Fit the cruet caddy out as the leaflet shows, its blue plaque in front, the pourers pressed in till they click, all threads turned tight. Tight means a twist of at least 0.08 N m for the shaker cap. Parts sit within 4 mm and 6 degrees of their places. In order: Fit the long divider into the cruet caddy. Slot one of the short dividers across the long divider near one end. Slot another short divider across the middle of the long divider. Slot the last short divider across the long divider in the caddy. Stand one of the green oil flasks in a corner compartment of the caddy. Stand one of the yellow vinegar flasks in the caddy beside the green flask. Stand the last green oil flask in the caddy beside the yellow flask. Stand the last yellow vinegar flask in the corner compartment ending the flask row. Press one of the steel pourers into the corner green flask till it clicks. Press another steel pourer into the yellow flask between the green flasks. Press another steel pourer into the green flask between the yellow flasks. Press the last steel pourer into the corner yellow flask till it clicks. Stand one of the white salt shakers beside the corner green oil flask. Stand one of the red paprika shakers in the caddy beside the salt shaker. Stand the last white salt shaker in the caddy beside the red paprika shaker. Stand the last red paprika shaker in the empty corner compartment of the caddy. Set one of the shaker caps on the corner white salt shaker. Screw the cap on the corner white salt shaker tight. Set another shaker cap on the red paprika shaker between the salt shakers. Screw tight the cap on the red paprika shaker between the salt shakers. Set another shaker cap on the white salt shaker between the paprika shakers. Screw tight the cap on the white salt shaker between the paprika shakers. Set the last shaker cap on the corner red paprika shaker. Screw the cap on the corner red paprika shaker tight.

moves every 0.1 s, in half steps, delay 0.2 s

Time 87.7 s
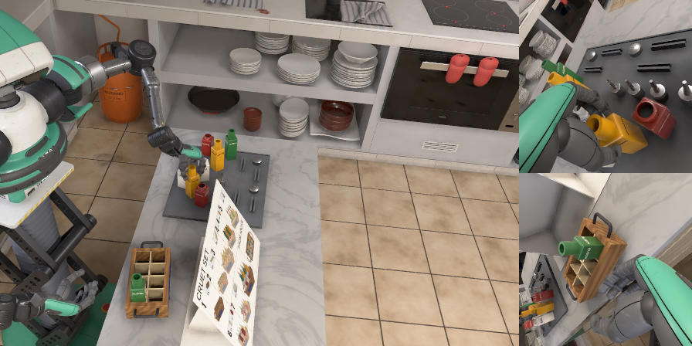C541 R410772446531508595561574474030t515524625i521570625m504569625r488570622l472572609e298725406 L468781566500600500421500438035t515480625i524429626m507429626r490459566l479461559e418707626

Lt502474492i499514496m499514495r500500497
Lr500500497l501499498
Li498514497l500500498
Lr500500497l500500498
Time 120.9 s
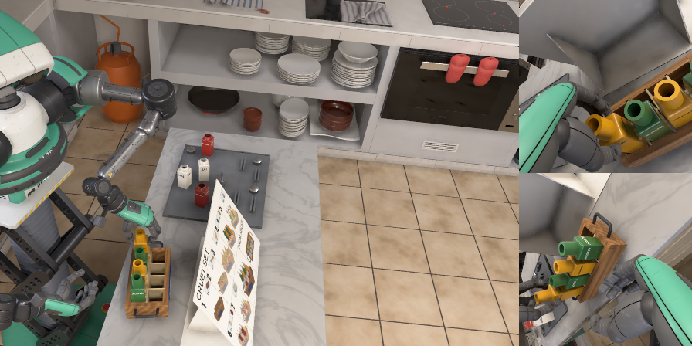C541 R410772446531508595561574474030t515524625i521570625m504569625r488570622l472572609e298726406 L439774484499600500400499491032t515478624i524431625m507430625r490457556l478458550e445702558

L500510500
L500512500
L500512500
L500510502
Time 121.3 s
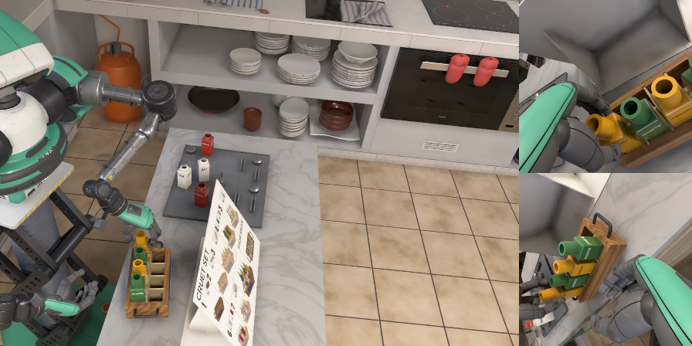C541 R410772446531508595561574474030t515524625i521570625m504569625r488570622l472572609e298726406 L439776484499600500400499491032t515478624i524431625m507430625r490457556l478458550e445703557

L500510502
L500510500
L500510500
hold
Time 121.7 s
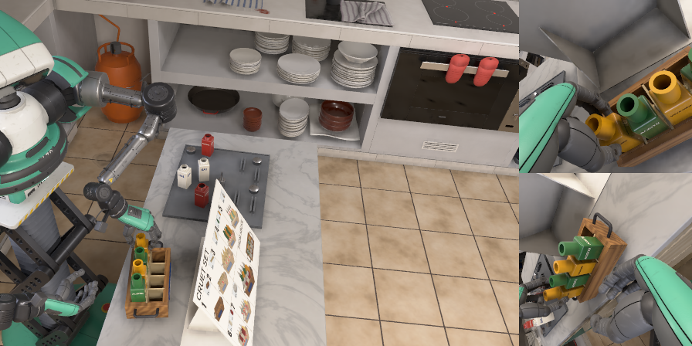C541 R410772446531508595561574474030t515524625i521570625m504569625r488570622l472572609e298726406 L439779484499600500400499491032t515478624i524431625m507430625r490457556l478458550e445705557

hold
hold
Lt501487497i499507499m499506498
Lt499500500i500501500m500501500
L500498500t500501500i500499500m500499500
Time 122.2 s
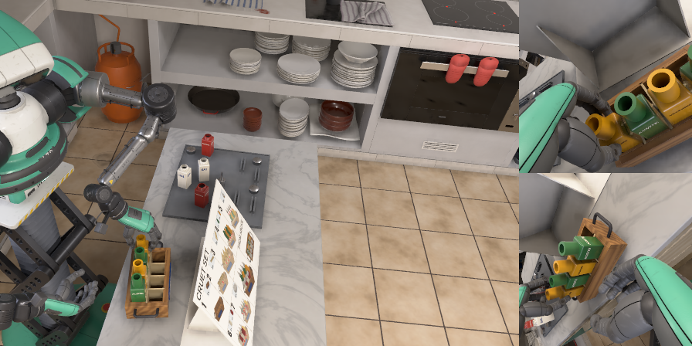C541 R410772446531508595561574474030t515524625i521570625m504569625r488570622l472572609e298726406 L439780484499600500400499491032t515478624i524431625m507430625r490457556l478458550e445705557

Lt500501500i500498500m500498500
L500496500t500501500i500498500m500498500
Lt500502500i500497500m500497500
Lt500505500i500494500m500495500r500500503l500501503
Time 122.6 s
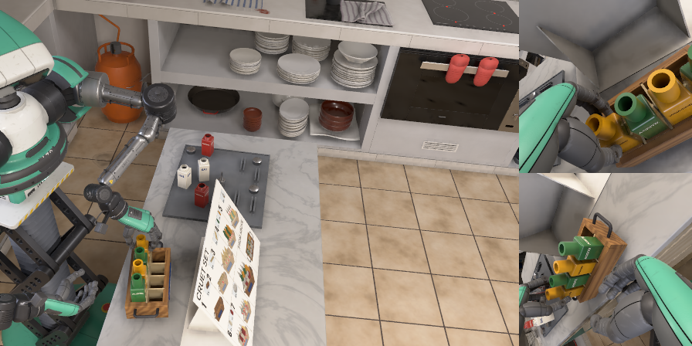C541 R410772446531508595561574474030t515524625i521570625m504569625r488570622l472572609e298726406 L439780484499600500400499491037t515480624i524428626m506428625r490457556l478458550e445705557

Lt500503500i500495500r500501504
L500498500r500503505l501502506
Lr500502505l501501503
Lr500500504
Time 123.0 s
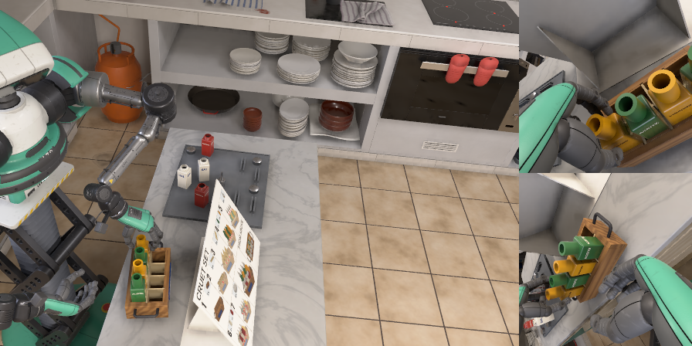C541 R410772446531508595561574474030t515524625i521570625m504569625r488570622l472572609e298726406 L439779484499600500400499491046t515484624i524423626m507423625r490458559l478459553e445705557

L502482507500502500500r500499503l500500502
L507450514500504500500r500500502e504466526
L522434536500508500500t500499500i499501500m500501500r500501502l501501503
L539450567500512500500t500492499i499505499m500504499
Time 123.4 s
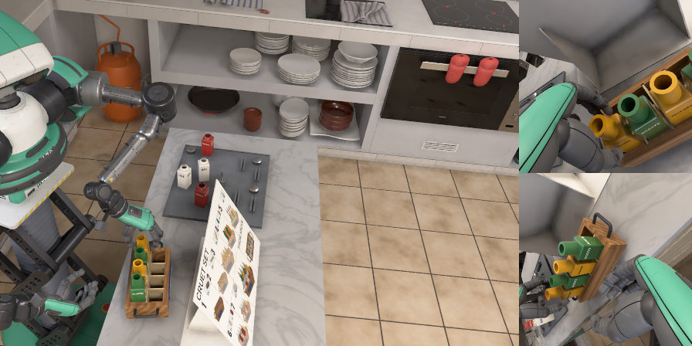C541 R410772445531508595561574474030t515524625i521569625m504569625r488570622l472572609e298726406 L440777485499600500400499492046t515484624i524423626m506423625r490459564l478460557e445705558

L556474592500516500500t500498500i500503500m500502500r500500501
L562492601500516500500t500495499i500503499m500503499e484484634
L562502601502516500500t501488498i500507499m500506499r500499498l500499498e473488629
L561506599502516500500t500498500i500502500m500501500r500500499l500499500e463494629
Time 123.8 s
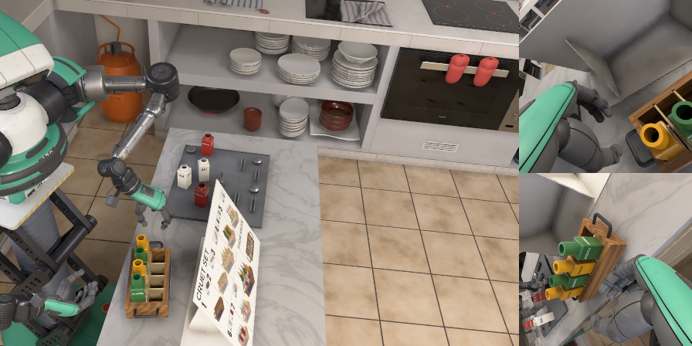C541 R410772445531508595561574474030t515524625i521570625m504569625r488570622l472572609e297726406 L448768498499600499400499501039t515480624i524426625m506425625r490460566l479461559e446698575

L561508599500516500500t500494500i500503500m500503500r500500498l500500499e450504622
L560508601500516500500t499507501i500496501m500497501r500500501l500500502e440508619
L562504601500516498500e432510611
L560510601500516500500l500500501e430514596
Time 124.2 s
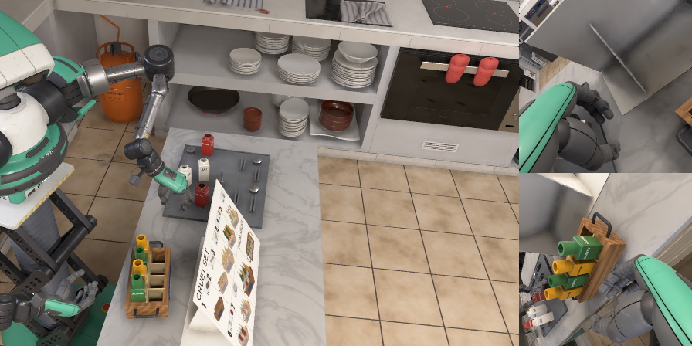C541 R410772445531508595561574474030t515524625i521570625m504569625r488570622l472572609e298726406 L461770518499600500401499512029t515473624i524430625m506429625r490460564l479461558e439697600

L560510601500516500500
L561506599500516500500
L563508599500516498500
L563510599500518498500
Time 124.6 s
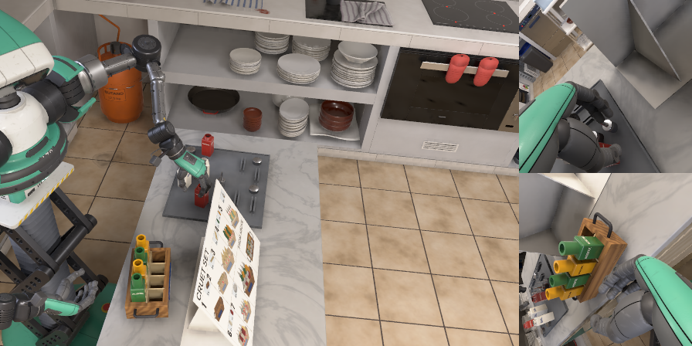C541 R410772446531508595561574474030t515524625i521570625m504569625r488570622l472572609e298726406 L473771538499600500403499523038t515479624i524427626m506426625r490459566l478461560e425699620

L561516599500518500500
L559524598500516500500
L550538584500514500500
L535556560500512498500
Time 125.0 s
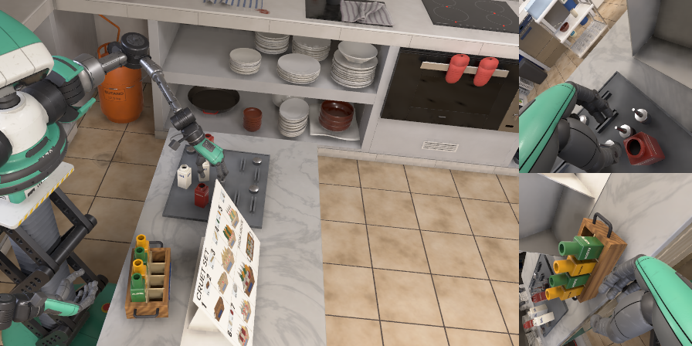C541 R410772446531508595561574474030t515524625i521570625m504569625r488570622l472572609e298726406 L485774558500600500406500535038t514480624i524427626m506426625r490459566l478461560e413703631

L521552532500508498500
L507530512
hold
hold
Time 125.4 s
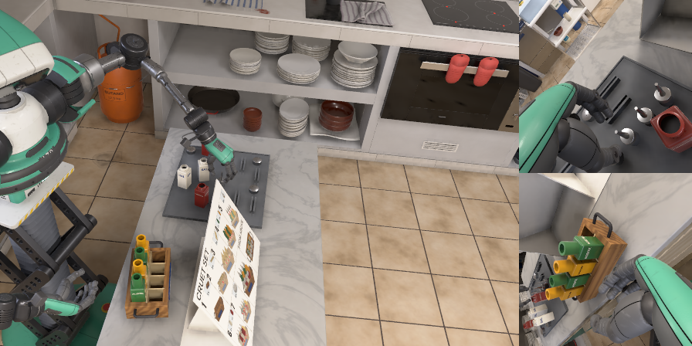C541 R410772446531508595561574474030t515524625i521570625m504569625r488570622l472572609e298726406 L492783568500600500409500541038t514480624i524427626m506426625r490459566l478461560e411705632

hold
L500526498
L501552496
L499568498
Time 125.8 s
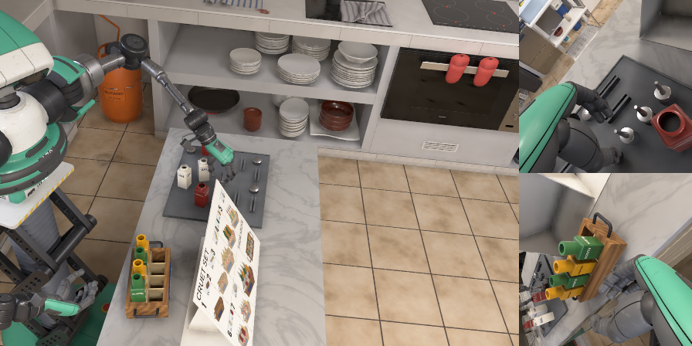C541 R410772446531508595561574474030t515524625i521569625m504569625r488570622l472572609e298726406 L492783568501600500409501541038t514480624i524427626m506426625r490459566l478461560e411705632

L500558500
L500536500
hold
hold
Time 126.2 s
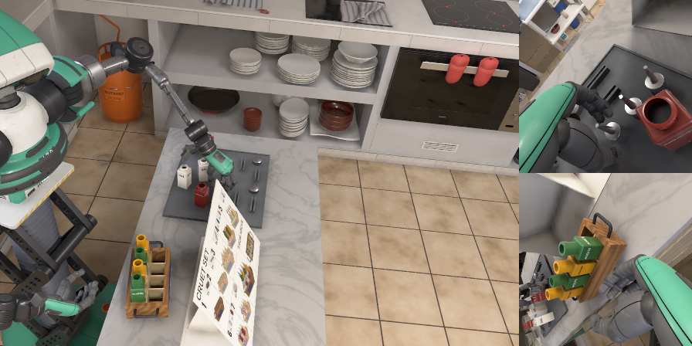C541 R410772446531508595561574474030t515524625i521570625m504569625r488570622l472572609e298726406 L492796568500600500409500541038t514480624i524427626m506426625r490459566l478461560e415706629

Lt501498500i500504500m500503500
Lt501495500i500506500m500505500
Li500506500m500505500
Lt500496500i500506500m500505500
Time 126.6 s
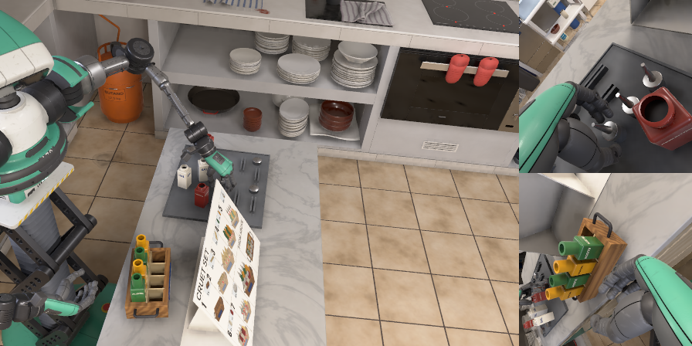C541 R410772446531508595561574474030t515524625i521570625m504569625r488570622l472572609e298725406 L492796568500600500409500541035t515479624i524429626m506428625r490459566l478461560e416707629

Lt500497500i500506500m500505500
Lt500497500i500506500m500505500
Lt500497500i500506500m500505500
Lt500501500i500501499m500505500
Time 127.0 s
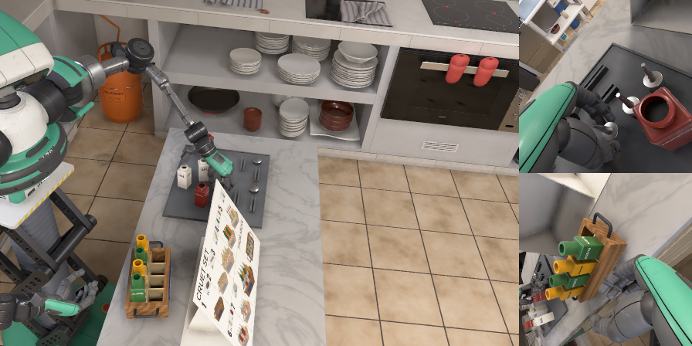C541 R410772446531508595561574474030t515524625i521570625m504569625r488570622l472572609e298726406 L492796568500600500409500541024t515474624i524436626m506435625r490459566l478461560e416707629

Lm500505500
Lt500491498i499507498m500503498
Lt501482495i498512497m499507496r500500497l501500497
Lt502476493i498515496m499510495
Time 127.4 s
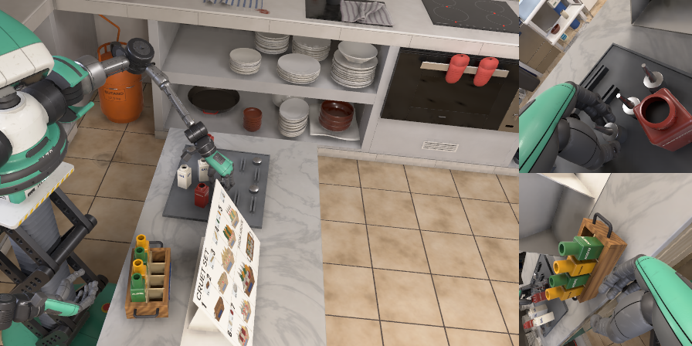C541 R410772446531508595561574474030t515524625i521570625m504569625r488570622l472572609e298726406 L492796568501600500409500541022t515475624i524437625m507438626r490459566l478461560e416707629

Lt502484496i498511497m499508497r500500497
Lm500507497r500500497l501500498
Ll501500498
Li498511496r500500497l500500498
Lr500500497l500500498
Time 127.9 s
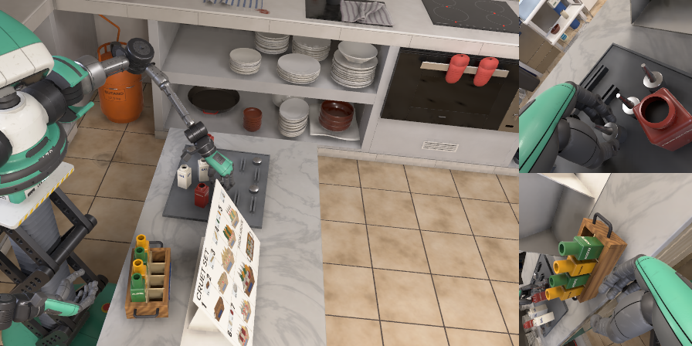C541 R410772446531508595561574474030t515524625i521570625m504569625r488570622l472572609e298726406 L492796568501600500409500541018t515472624i524438626m506439625r490460561l479461556e416707629

hold
L500482502t502480494i498513496m500508496r500499497l500499498
L500448500t503478493i497514495m500509496
L499414498t503477493i497515495m499510496
L496390493t502484495i498511496m499506497r499499499l500499499
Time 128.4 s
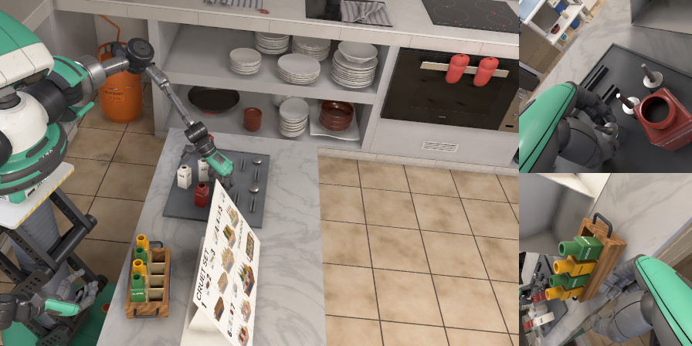C541 R410772446531508595561574474030t515524625i521570625m504569625r488570622l472572609e298726406 L492795568500600500409500541018t515472624i524438626m506439625r490459558l479460553e415707629

L495382486t502482495i498512496m499507497
L493380478t503479493i497513495m500508496r500499499l500499499
L488386466t503476492i497514495m500509496r500498499
L482392455
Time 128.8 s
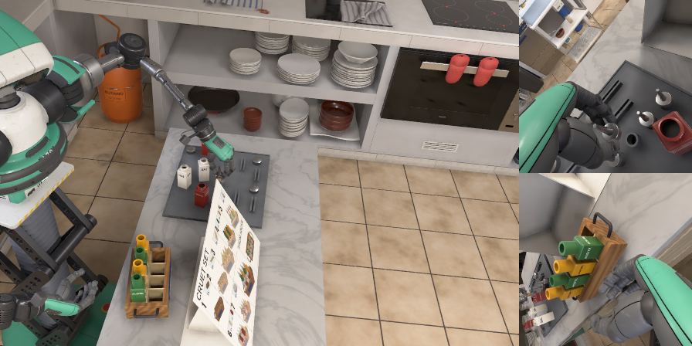C541 R410772446531508595561574474030t515524625i521570625m504569625r488570622l472572609e298726406 L492776567501600500409501541018t515472624i524439626m506439625r490458556l478459552e409705633

L476402439
L469414423
L465434407
L461456398e550468463
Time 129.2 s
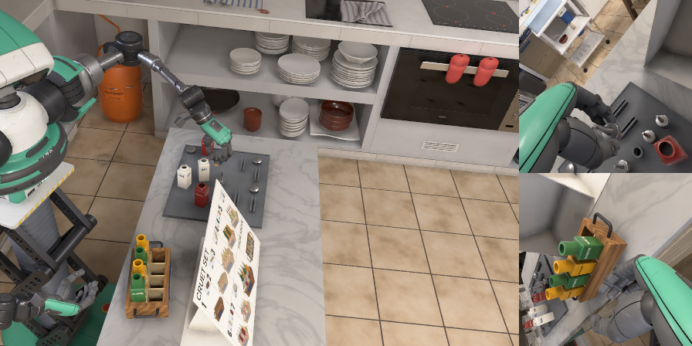C541 R410772446531508595561574474030t515524625i521570625m504569625r488570622l472572609e298726406 L488754559501600500409501541018t515472624i524439626m506439625r490457556l478458551e409702633

L458470393e556464454
L454476390e558460448
L452482390
L455482388i497515495m500508497
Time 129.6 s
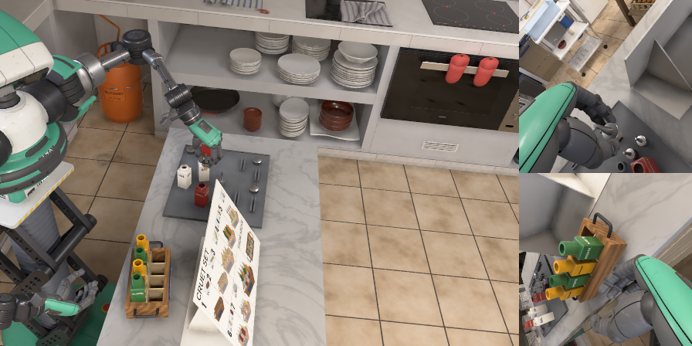C541 R410772446531508595561574474030t515524625i521569625m504569625r488570622l472572609e298725406 L480744539501600500409501541018t515472624i524439626m506439625r490457556l478458551e419696626

L455482388
L455482388498502500500e552462412
L454482390
L456480391
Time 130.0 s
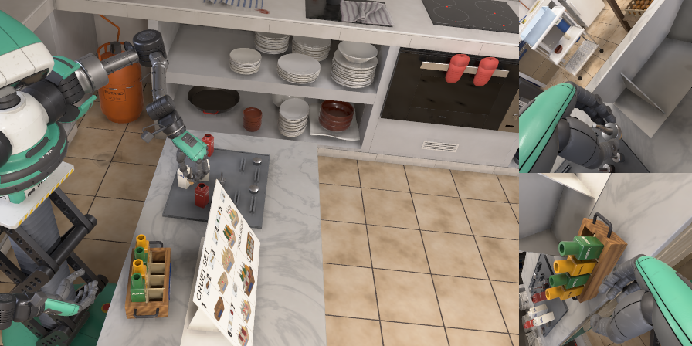C541 R410772446531508595561574474030t515524625i521570625m504569625r488570622l472572609e298726406 L471741517500600500409500541018t515472624i524438626m506439625r490457556l478458551e431690611

L454480390
L454482390t503480494i498514495m499507498e527472389
L454482390t503478493i498515494m499508497e519476387
L454482390t503480494i498514495m500507497e509476387
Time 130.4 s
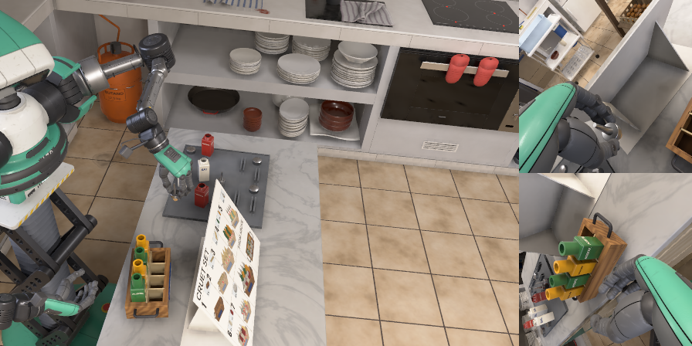C541 R410772446531508595561574474030t515524625i521570625m504569625r488570622l472572609e297726406 L462737495500600500409500542018t515472624i523438626m507439625r490457556l478458551e439683591

L454490390t503478493i498515495m500508497e502486387
L454498390t502484495i498512496m500504498e495492386
L457518397t502481494i497513495m500506497e491506391
L461546406t503479494i497514495m500507497e487516398
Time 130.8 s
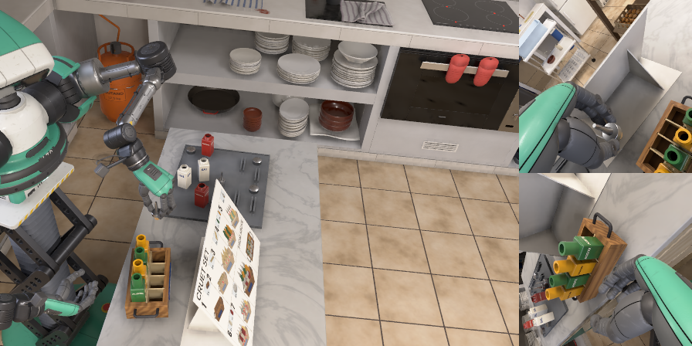C541 R410772446531508595561574474030t515524625i521570625m504569625r488570622l472572609e298726406 L452734473500600500409500542018t515472624i524439626m506439625r490457556l478458551e442679568

L469576425t503477492i497516494m500508496
L478598447m499508497
L488602472
L496592491498502500500t504477492
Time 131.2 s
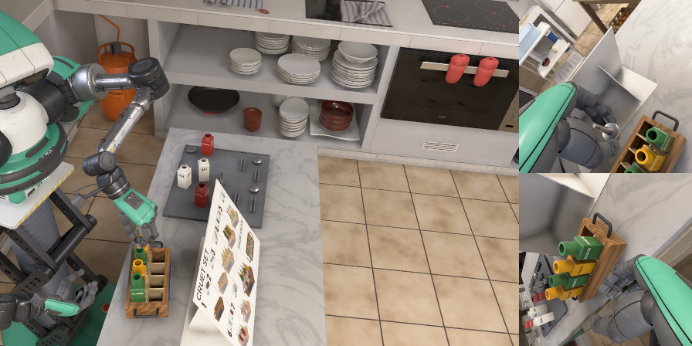C541 R410772445531508595561574474030t515524625i521570625m504569625r488570622l472572609e298725406 L444742454500600500409500542018t515472624i525439626m507439625r490457556l478458551e439682548

L500564500e502528490
L500532502e499508494
Lt504479493i497515494m500507497e499498498
Lt503484495i497513495m500504498
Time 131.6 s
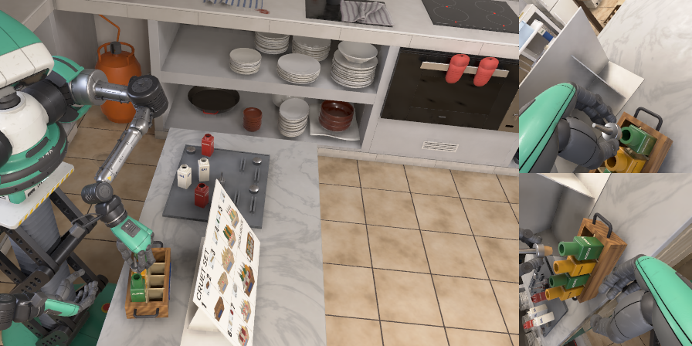C541 R410772446531508595561574474030t515524625i521570625m504569625r488570622l472572609e298725406 L443760450500600500409500542018t515472624i525439626m506439625r490457556l478458551e439691542

hold
hold
Lm500504499
L501500502
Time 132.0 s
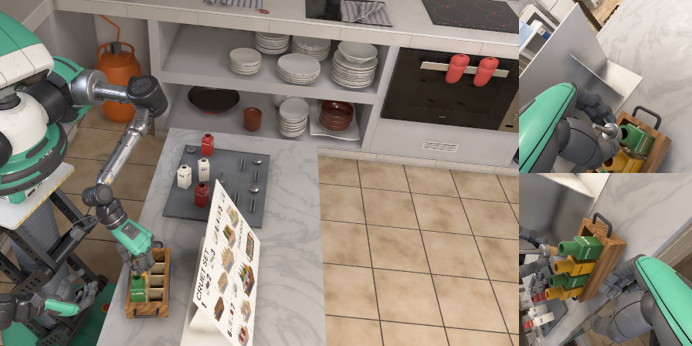C541 R410772446531508595561574474030t515524625i521570625m504569625r488570622l472572609e298726406 L442761450500600500409500543018t515473624i524439626m506439625r490457556l478458551e439690542

L501500502
hold
hold
L500500500
